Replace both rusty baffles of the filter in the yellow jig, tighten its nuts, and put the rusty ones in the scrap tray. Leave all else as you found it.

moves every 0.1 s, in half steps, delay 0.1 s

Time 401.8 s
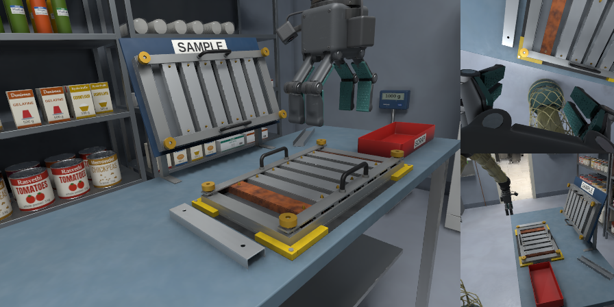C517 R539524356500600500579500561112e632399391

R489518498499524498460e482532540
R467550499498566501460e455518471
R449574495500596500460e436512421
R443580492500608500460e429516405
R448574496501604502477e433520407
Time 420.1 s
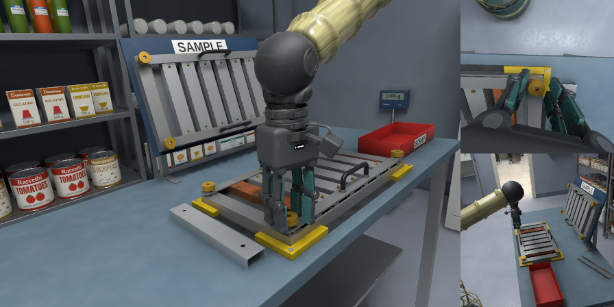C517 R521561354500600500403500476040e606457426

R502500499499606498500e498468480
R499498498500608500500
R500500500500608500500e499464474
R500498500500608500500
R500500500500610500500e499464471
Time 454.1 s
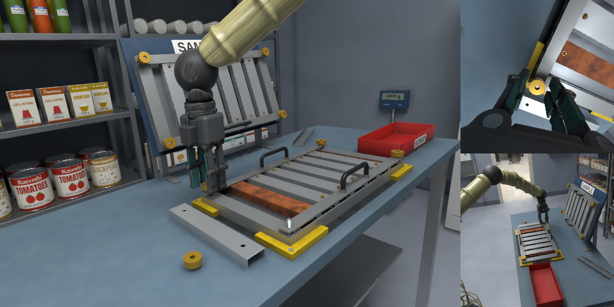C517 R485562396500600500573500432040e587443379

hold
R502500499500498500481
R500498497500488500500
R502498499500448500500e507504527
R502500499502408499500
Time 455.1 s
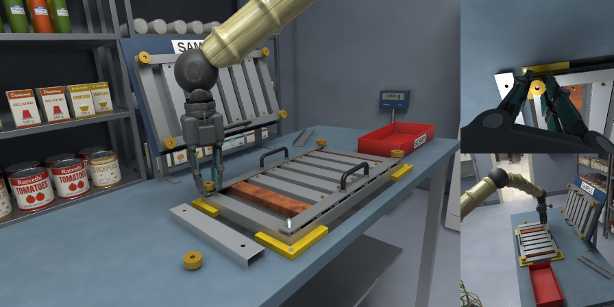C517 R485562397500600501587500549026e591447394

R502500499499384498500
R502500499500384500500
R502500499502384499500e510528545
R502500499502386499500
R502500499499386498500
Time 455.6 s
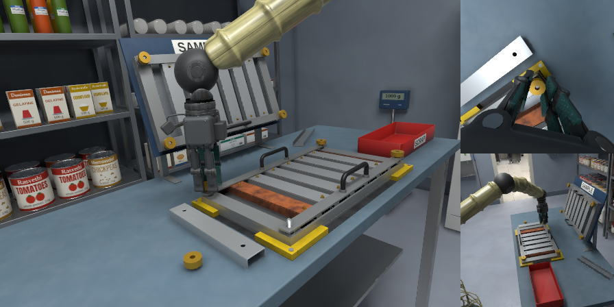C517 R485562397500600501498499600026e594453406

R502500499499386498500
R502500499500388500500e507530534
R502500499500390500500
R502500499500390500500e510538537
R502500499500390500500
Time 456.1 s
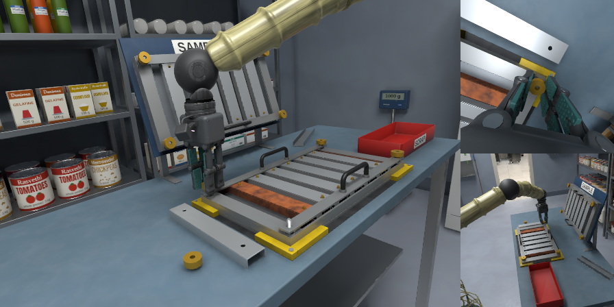C517 R485562397500600500413500550026e596461415

R502500499500390500500e507534530
R502500499500390500500
R502500499500392500500
R502500499500394500500e504524516
R502500499502396499500
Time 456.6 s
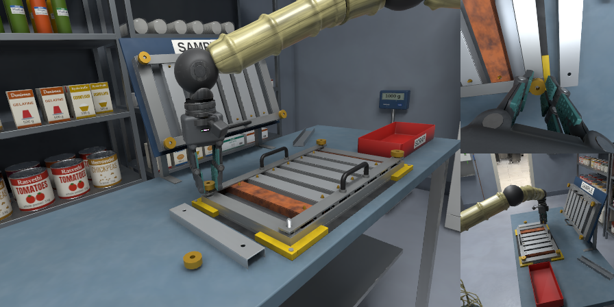C517 R485562397500600500412500453026e598468421

R502500499502394499500e503526515
R502500499500418500500
hold
R502500499500516500514e497488492
R502500499500566500500
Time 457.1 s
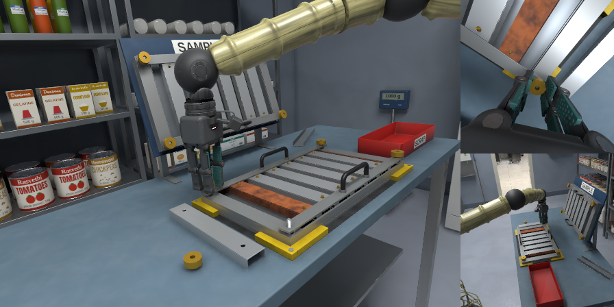C517 R485562397500600500445500417030e598471422

R500500500500598500500
R500498500500608500500
R500498500500610500500e494478482
R500498500500608500500
R502500499498610501500
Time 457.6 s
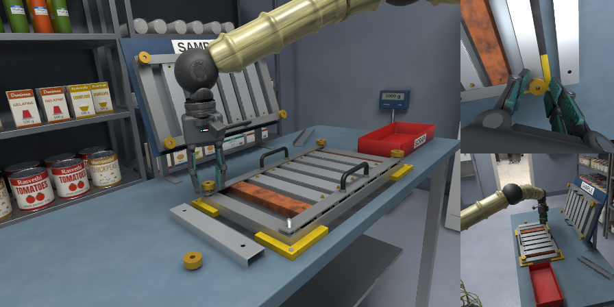C517 R485562397500600500400500498040e597464417

R499498498498610501500e495474479
R499498498500610500500
R500500500499610498500
R500498500500610500500e494476475
R502498499500610500500
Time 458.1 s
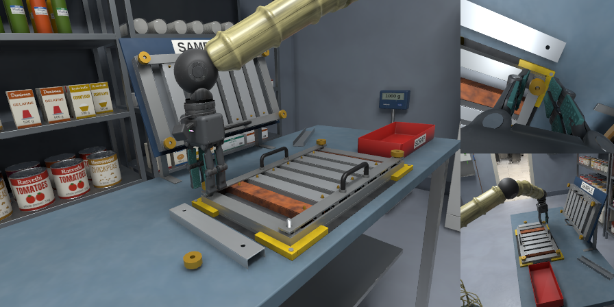C517 R485562397500600500446500584040e595457411

R502498499500612500500
R500500500500614500500
R500500500500616500500e491476464
R500498500498614501500
R500500500500614500500
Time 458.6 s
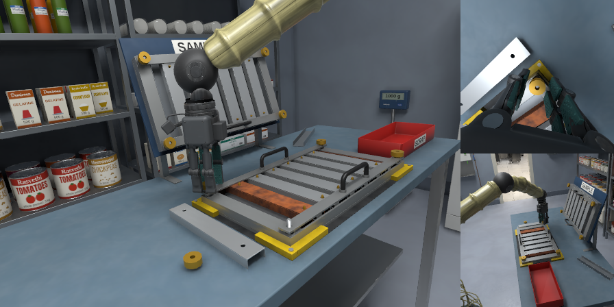C517 R485562397500600500547500588040e593450401

R500498500500616500500e490478455
R500498497500618500500
R500500500500620500500
R500498500500620500500e488484449
R500500497500620500500
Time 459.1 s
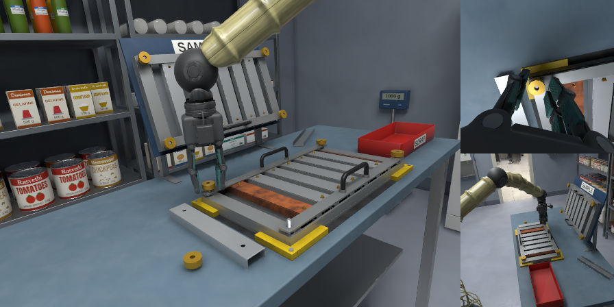C517 R485562397500600500600500498040e590445388

R500500500500620500500
R500498500501606502500
R500498500501560502500e495494476
R500500500500520500500
hold
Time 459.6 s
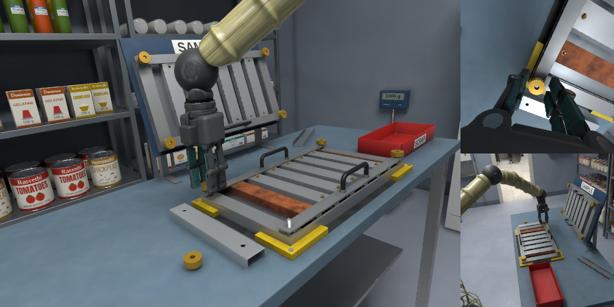C517 R485562397500600500573500432040e588443379

hold
R500498497500496500482
R502498499500488500500
R503500500500450500500
R500500500502408499500
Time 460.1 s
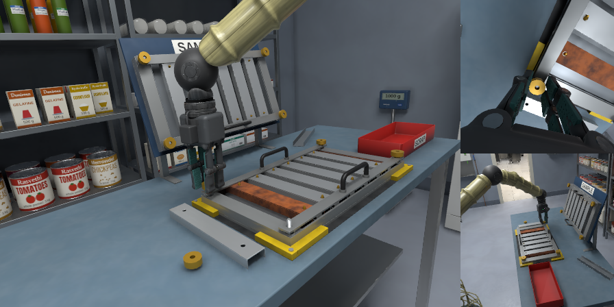C517 R485562396500600500583500445027e588443381

R500500500502386499500
R500500500500378500492e514514561
R500500500500378500500
R502500499499380498504
R502500499499382498500e513524552
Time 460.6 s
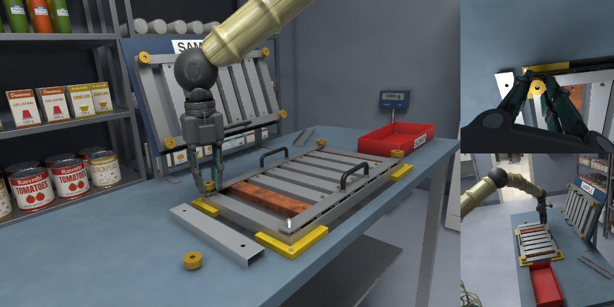C517 R485561396500600500587500549026e591447394

R502500499500384500500
R502502499500386500500
R502502499502386499500e509528543
R502502499502386499500
R502502499499384498500
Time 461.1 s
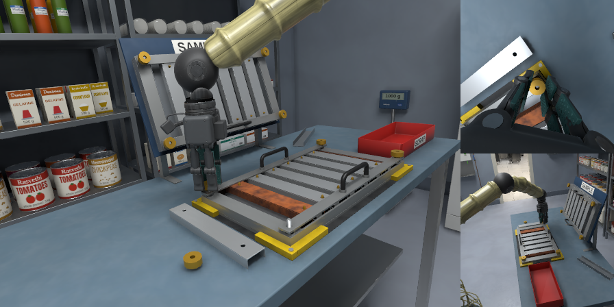C517 R485561397500600501499499600026e594453406

R502502499499386498500e509530536
R502502499502388499500
R502502499500390500500e508528531
R502502499500390500500e509536536
R502502499500390500500e507542537
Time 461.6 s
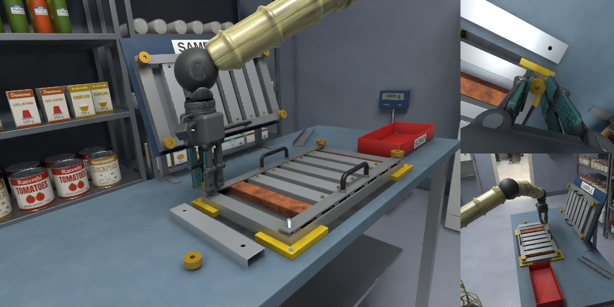C517 R485561397500600500413500549026e596461415

R502502499500390500500
R502502499500392500500e505530524
R502502499502392499500
R502502499500394500500
R502502499499396498500e504526516
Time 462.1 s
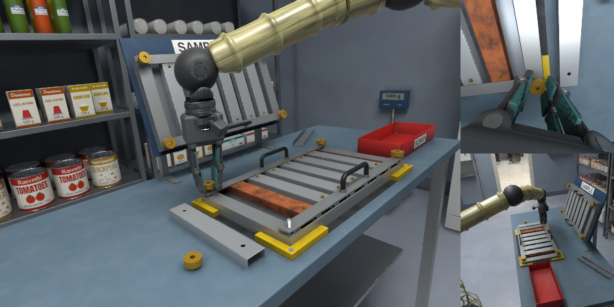C517 R485561397499600500412500453026e598468421

R502502499502396499500
R502502499502418499500
Re502514506
R502502499499516498514e498494494
R502502499499566498500
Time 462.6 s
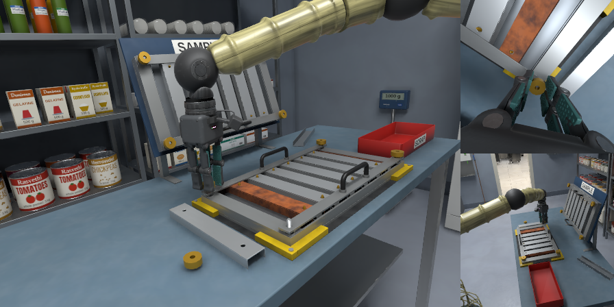C517 R485562397500600500444500417032e598471422

R500498500500596500500
R500498497500608500500e496476484
R500498500500610500500
R500500500500610500500
R499500498500610500500e495476479
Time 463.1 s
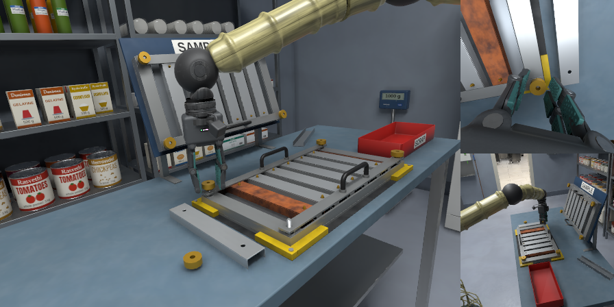C517 R485562397500600500400500498040e597463417

R500498497500610500500
R500500500500610500500
R500498500500608500500e494476475
R500498497500608500500
R502500499498610501500
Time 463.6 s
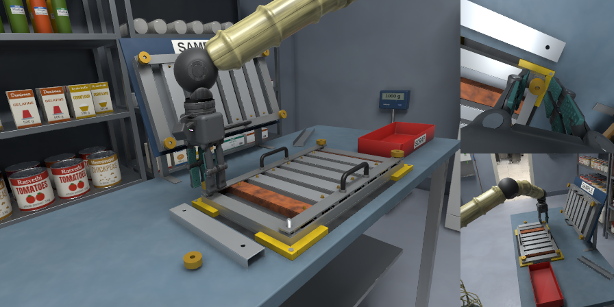C517 R485562396500600500446500584040e595457410

R500498500498614501500e492474469
R500498500500614500500
R500498500500614500500
R500498500500616500500e490476463
R502500499500616500500
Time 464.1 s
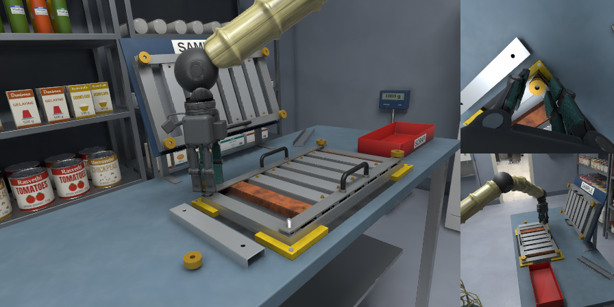C517 R485561396500600500547500588040e593450401

R500500500500616500500
R499500498500616500500
R499498498500618500500e489484454
R500498500498620501500
R501500502498620501500
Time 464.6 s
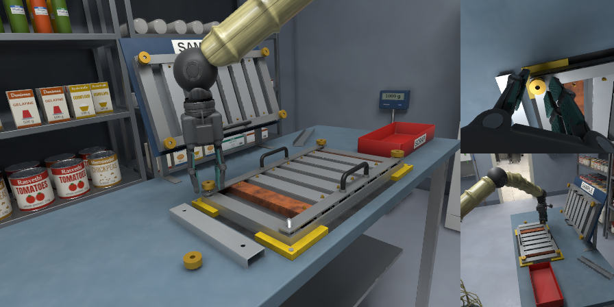C517 R485562397500600500600500498040e590445388

R500498500500620500500
R500498497500606500500e488492452
R502500499500562500500
hold
hold
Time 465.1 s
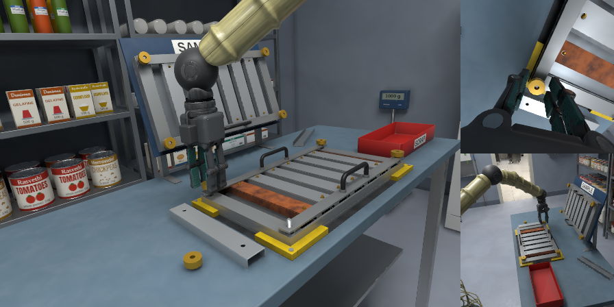C517 R485562397500600500573500432040e588443378

hold
R499498498500498500481
R500498500500488500500
R500500500502448499500
R502500499502408499500
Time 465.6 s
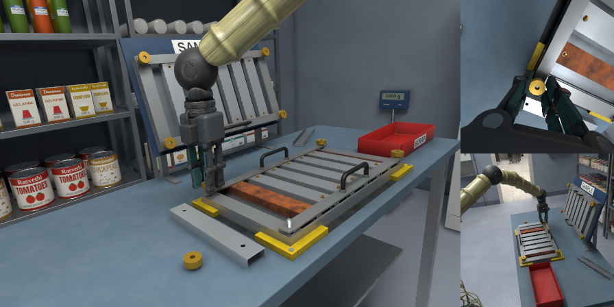C517 R485561397500600500584500445027e588443380

R502500499500386500500e514510557
R502500499500380500492
R502500499500380500500
R502500499500380500500e514520557
R502500499499380498500
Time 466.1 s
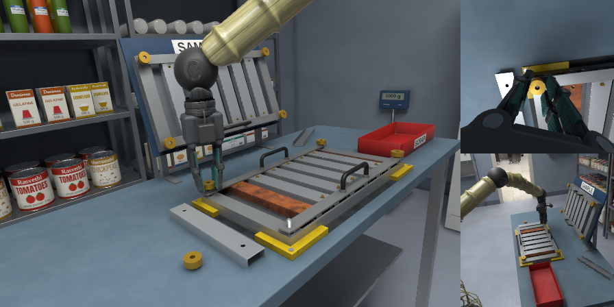C517 R485561397500600501587500549027e591446394

R502500499499384498500
R502502499502384499500e511526546
R502502499502384499500
R502502499500386500500
R502502499500386500500
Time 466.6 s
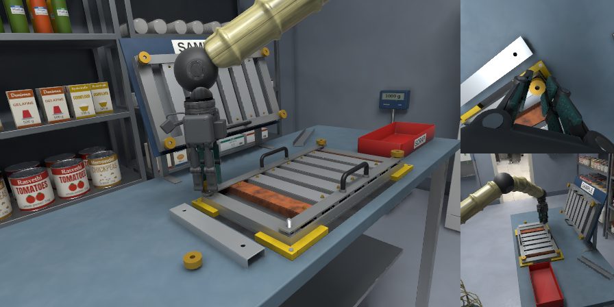C517 R485561396500600500499500600027e594453406

R502502499502386499500e507530537
R502502499502388499500
R503502500500390500500
R502502499500390500500e509536536
R502502499502390499500e509542536
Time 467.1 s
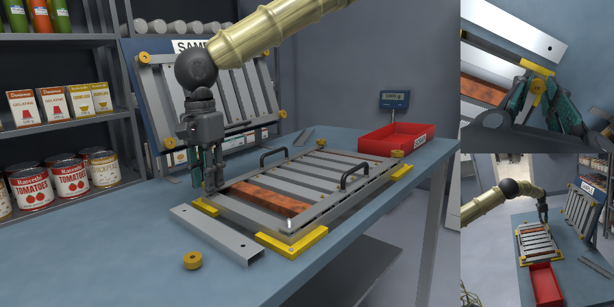C517 R485561396500600500413500550027e596460415

R503502500500390500500
R503502500499390498500
R502502499502392499500e504528519
R502502499500394500500
R500502500499396498500
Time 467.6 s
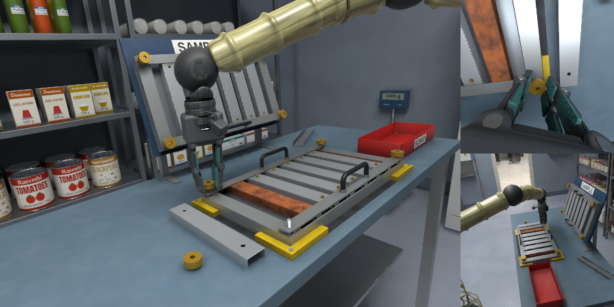C517 R485561396500600500412500453027e598468421

R500502500500396497500e504524512
R502502499500420500500
R502502499500462500500
R502502499500514500513
R502502499500566500500
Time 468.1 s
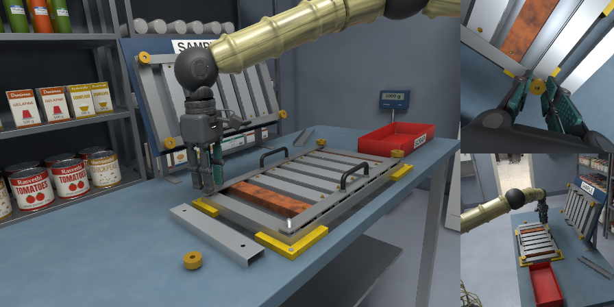C517 R485561397500600500445500417028e598471422

R500502500500598500500
R499498498500608500500
R499498498500610500500
R500498500500610500500
R500498500498610501500e496474481
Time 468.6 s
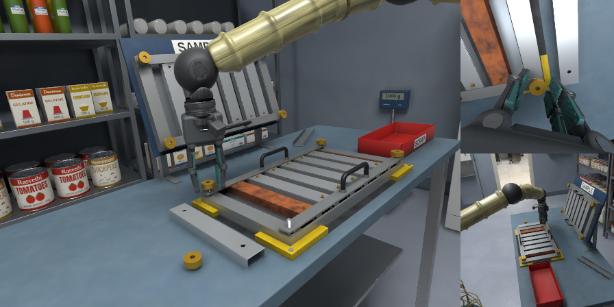C517 R485561397500600500400500498040e597463416

R502498499498610501500
R502500499500610500500e495478479
R499498498500610500500
R499498498500608500500
R500498500500610500500
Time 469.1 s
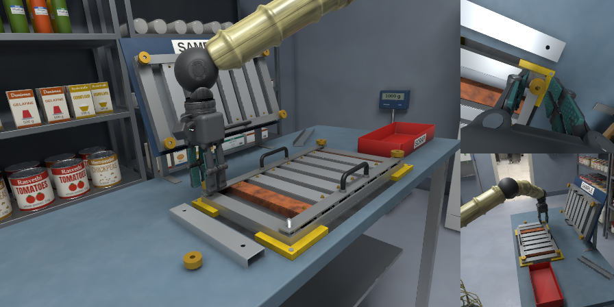C517 R485561397500600500446500584040e595456410

R500498500498614501500e492476469
R500500500498614501500
R500500500500614500500
R502498499500616500500e489476461
R500498497500616500500
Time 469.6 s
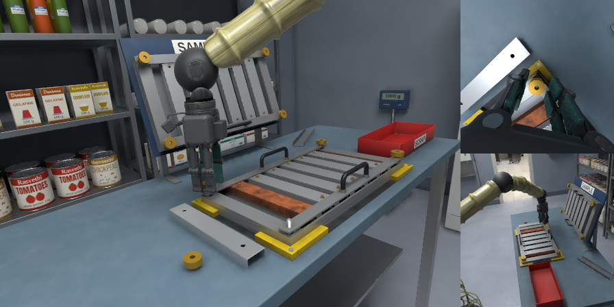C517 R485561396500600500548500588040e593449400

R501498502500614500500
R500500500500616500500
R499498498498620501500e489482454
R499500498498622501500
R501500502500620500500
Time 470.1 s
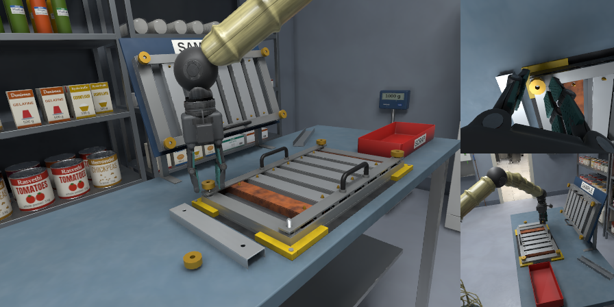C517 R485561397500600500600500498040e590444387

R500498500500620500500e487488445
R500498497500606500500
R502500499500562500500
hold
hold
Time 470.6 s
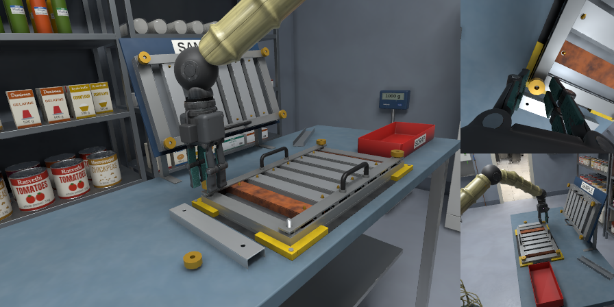C517 R485561397500600500573500432040e587442377

hold
R500500500500498500481
R500500500500488500500
R500500500500450500500
R502500499502410499500e511506546
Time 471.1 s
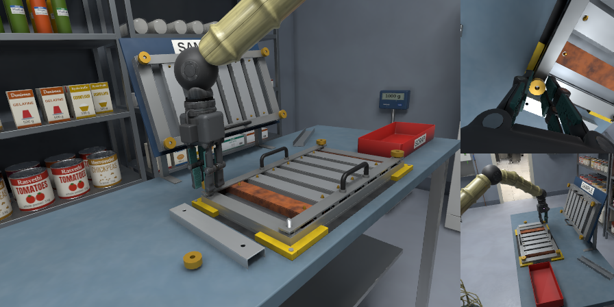C517 R485561396500600500583500445026e588443379

R502500499502390499500
R502500499500384500493
R502500499500382500504
R502500499499382498500e514520557
R502500499499382498500
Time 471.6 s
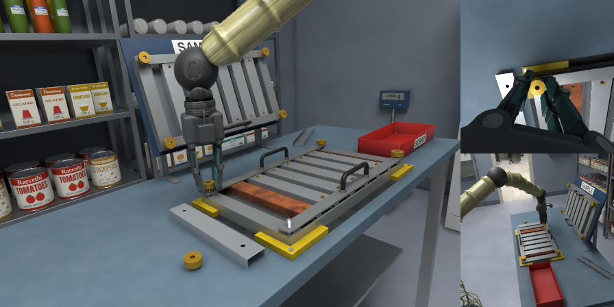C517 R485561396500600501589500546026e591446393

R500500500499382498500
R500500500500384500500e512526548
R502500499500384500500
R502500499500386500500
R500500500502386499500e509526536
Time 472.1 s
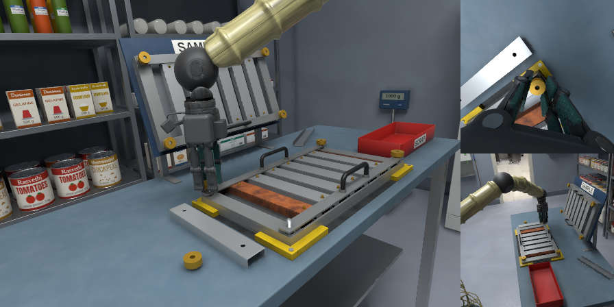C517 R485561397500600500501500600026e594452405

R502498499502388499500
R502496499500388500500
R500494500500388500500e510528535
R502492499500390500500
R500494500500422500500
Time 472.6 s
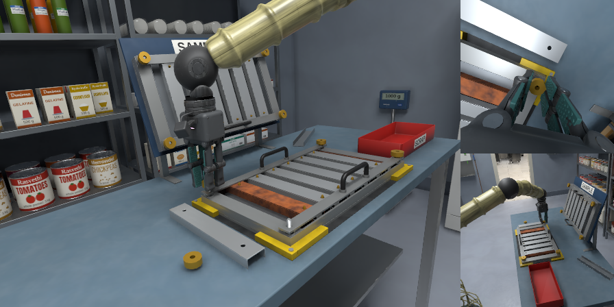C517 R485560397500600500414500552026e596459414

R502498499500466500500
hold
R500498500
hold
R500496500
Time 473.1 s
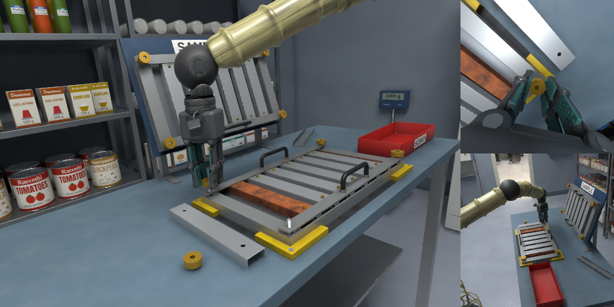C517 R485560397500600500408500538026e597460415

R502492499
R502486499
R500480500
R498476497500502500500
R496474491500506500500
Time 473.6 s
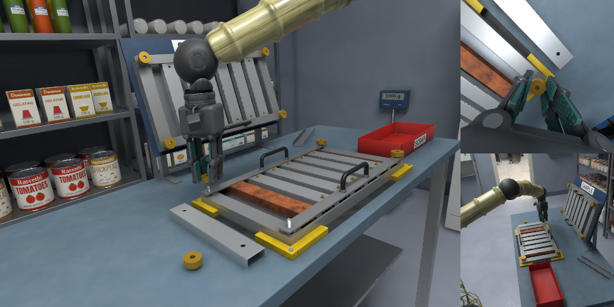C517 R485556397500600500408500539026e597458414

R490482475500518500500
R484492457500534500500e482498471
R472506434500552500500
R464516415500568500500
R460524403500576500500
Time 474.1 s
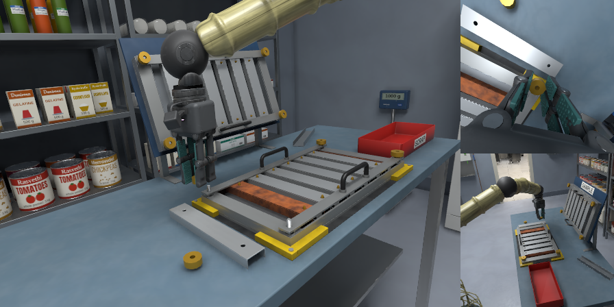C517 R479555383500600500429500570026e591457403

R458526400500580500500
R460528410500574500500e459524419
R468532425501562502500
R478536449500544503500
R488536469498526501500
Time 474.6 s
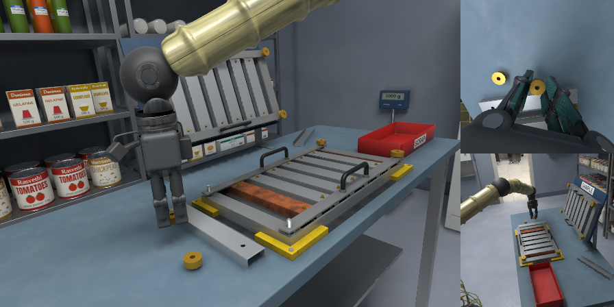C517 R470564361500600501482500598026e580463383

R496534488500512500500
R498534494
R498524497
R501514502
R502506503
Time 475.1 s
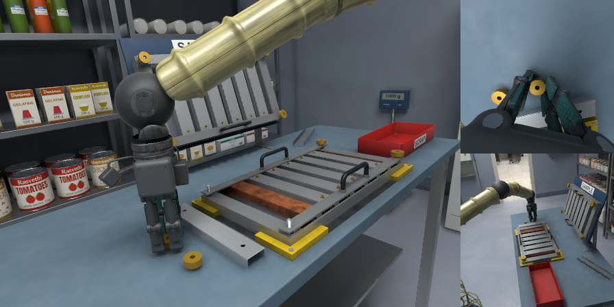C517 R469571360500600501487499599026e578467381

R501502502498500501500
hold
hold
R502502499502500499514
hold
